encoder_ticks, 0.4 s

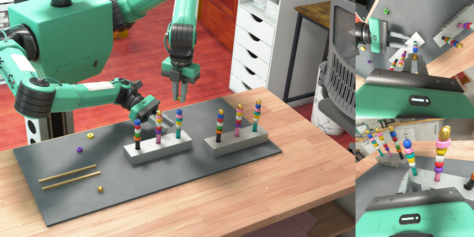R joints 95 19 -113 121 9 -82 -71, 597 24 77, 92 23 -31, 24 -97 -1, 27. L joints 129 9 -127 77 -44 77 159, 638 32 201, -1 1 -100, 94 34 -1, 15. Torso joints 676. Camera 1613 -985 1035, -58 60 -54, 70 71 4
3132,2270,768,3428,2156,1110,1242,27,3517,2149,603,2926,1542,2920,3856,15,676

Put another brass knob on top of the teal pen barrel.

3132,2270,768,3428,2156,1110,1242,27,3512,2150,600,2934,1537,2910,3858,12,676
